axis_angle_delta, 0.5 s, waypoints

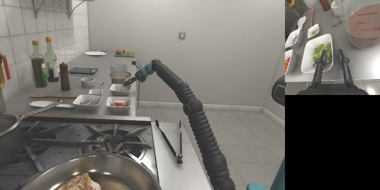R 576 -478 46, 81 18 -56, -7 -92 -39, 32. Camera 527 666 436, -5 -93 -37, -100 3 6

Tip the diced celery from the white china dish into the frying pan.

position: 1.7 0.3 -1.1; rotation: -0.65 -0.31 -0.69 0.1
